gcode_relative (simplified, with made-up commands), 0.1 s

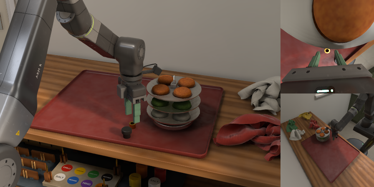R 245 520 53, 0 0 -100, 63 -77 0, 48. Base. Camera 502 -521 702, -19 86 -47, 98 21 -1

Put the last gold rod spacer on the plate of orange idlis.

G91 G1 X0.4 Y-0.1 Z-0.8 A0.0 B0.0 C0.0 S45.4
